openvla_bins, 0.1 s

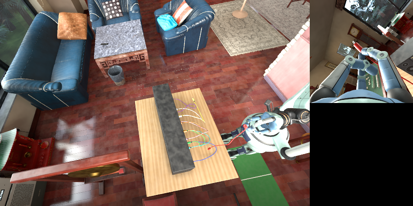R 428 106 628, -98 18 -12, -1 52 85, 14, tips 0 29 102, 7 5 146, -6 5 146. Base. Camera 1254, -9 -51 -86

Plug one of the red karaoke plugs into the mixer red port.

133 123 129 126 127 130 33 128 128 128 128 128 128 128 128 128 128 128 128
